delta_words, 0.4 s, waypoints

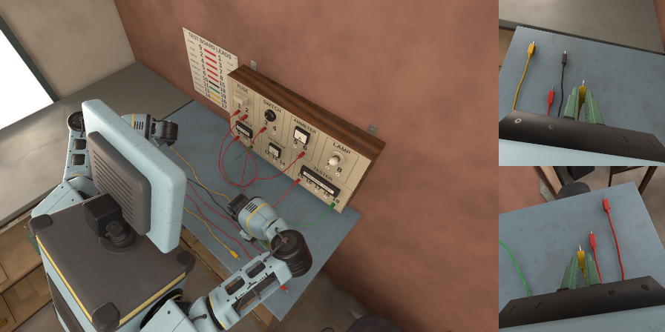R 69 1056 394, 50 77 -39, -64 2 -77, 12. L -413 1008 899, -38 78 49, 76 -4 65, 12. Base. Camera 1099, 0 81 59, 100 0 0

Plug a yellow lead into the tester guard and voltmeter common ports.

R right 9 up 15 away 8 tipaway 2 ccw 10 close 12 L right 44 up 72 near 35 cw 11 tipright 4 close 12 B500500500
